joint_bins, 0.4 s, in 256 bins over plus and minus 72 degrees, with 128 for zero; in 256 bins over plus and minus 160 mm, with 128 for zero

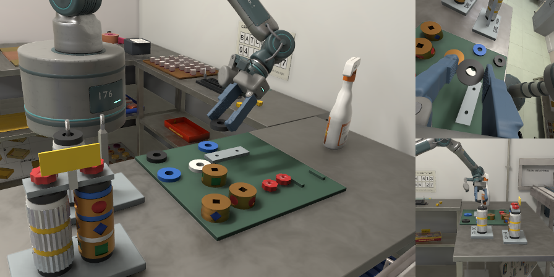R joints -9 60 75 -40 79 -43, 618 -63 136, -29 -69 -67, -94 33 7, 52. Torso joints 249. Camera 1083 -844 477, -48 78 -41, 83 55 7

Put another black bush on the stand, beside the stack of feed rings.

142 118 140 126 126 127 110 128
